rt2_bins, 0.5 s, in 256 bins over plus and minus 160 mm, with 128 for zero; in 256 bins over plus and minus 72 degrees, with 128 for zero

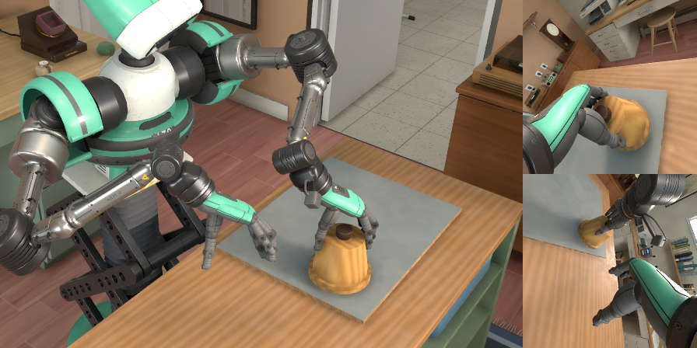R 519 -176 1040, 30 -16 -94, 49 87 1, 93, tips 15 -8 124, 21 98 127, 4 102 125, -12 102 122, -27 100 104. L 580 58 973, 1 0 -100, -64 -76 0, 84, tips 16 2 125, 20 -96 126, 4 -97 125, -12 -91 122, -27 -93 107. Base. Camera 1215 -888 1877, -56 62 -55, 73 69 3

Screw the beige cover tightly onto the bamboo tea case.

0 128 128 128 128 128 128 5 128 128 128 128 128 128 128 128 128 128 128 128 128 128 128 126 129 128 128 127 33 72 128 128 128 128 128 128 128 128 128 128 129 128 128 128 128 128 128 128
